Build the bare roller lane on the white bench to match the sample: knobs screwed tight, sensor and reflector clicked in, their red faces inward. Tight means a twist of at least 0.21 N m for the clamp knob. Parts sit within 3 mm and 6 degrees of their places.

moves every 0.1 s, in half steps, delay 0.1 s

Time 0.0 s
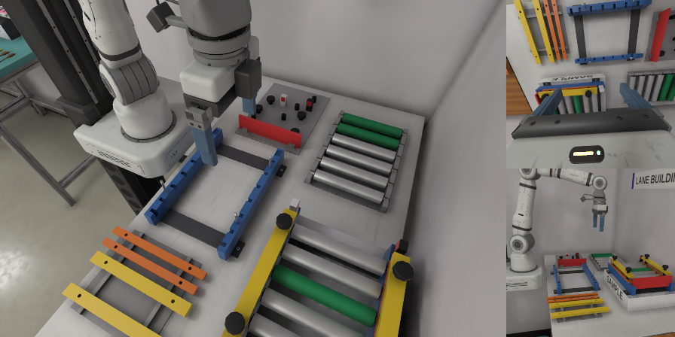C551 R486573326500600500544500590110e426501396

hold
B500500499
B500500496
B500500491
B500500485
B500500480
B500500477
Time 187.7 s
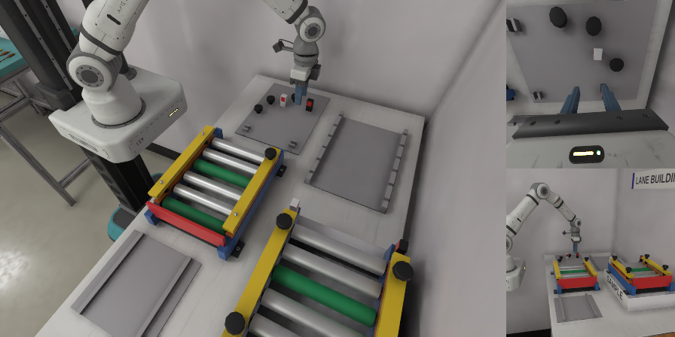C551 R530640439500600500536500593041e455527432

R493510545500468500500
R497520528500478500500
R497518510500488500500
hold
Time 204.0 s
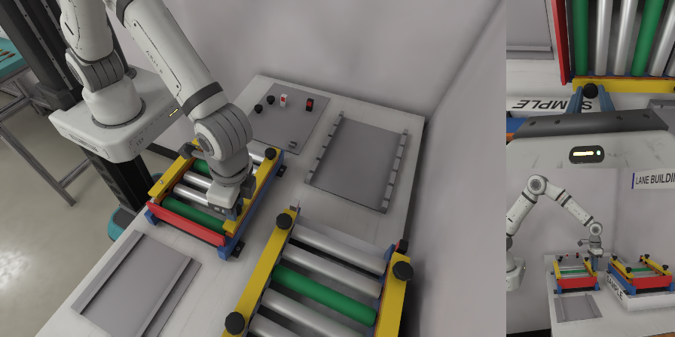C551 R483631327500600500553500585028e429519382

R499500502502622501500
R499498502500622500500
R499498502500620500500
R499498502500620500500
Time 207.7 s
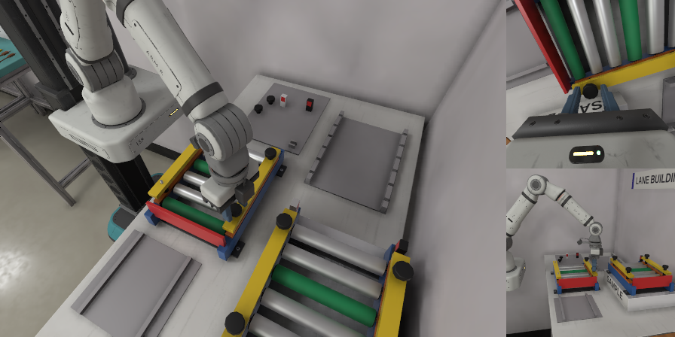C551 R483631327500600500547500588038e429520382

R500500500500380500500
R500500500500380500500
R499500502500378500500
R499500502501378498500
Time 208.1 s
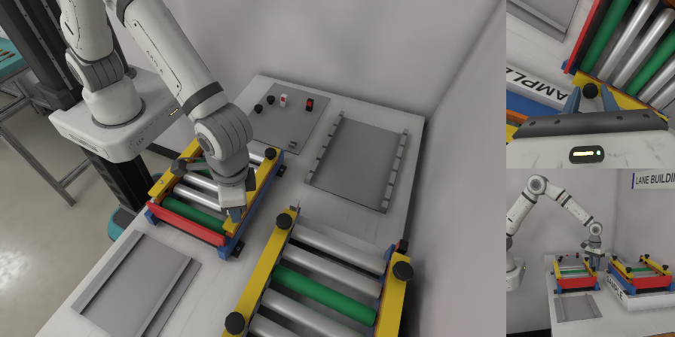C551 R483631327500600500466500594038e429519382

R500500500501378498500
R498500499500380500500
R500498500500380500500
R500498500500380500500
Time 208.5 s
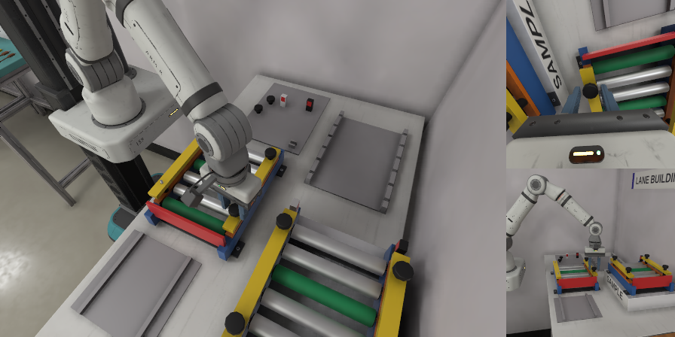C551 R483631327500600500412500548038e429519382

R500500500500378500500
R500500500500378500500
R500500500501386498500
R500500500501426498500
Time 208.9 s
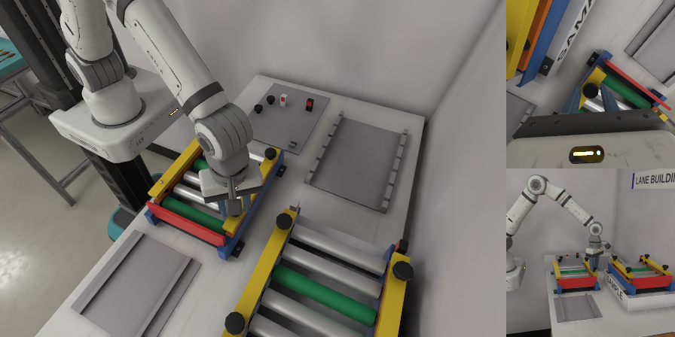C551 R483631327500600500409500458038e429520382

R498500499500468500500
hold
R500498500500500500462
hold
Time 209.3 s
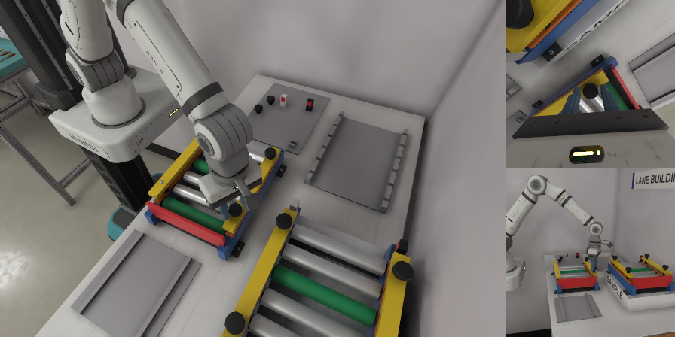C551 R483631327500600500416500446037e429520382

hold
hold
R500500500500508500500
R500500500500548500500
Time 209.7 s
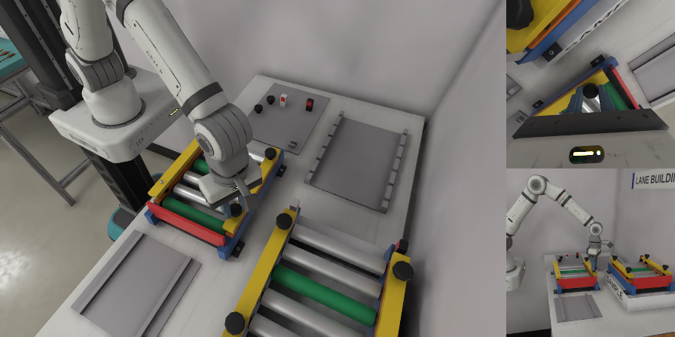C551 R483631327500600500415500447027e429520382

R500500500500590500500
R500500500500616500500
R500500500499620502500
R500500500499620502500
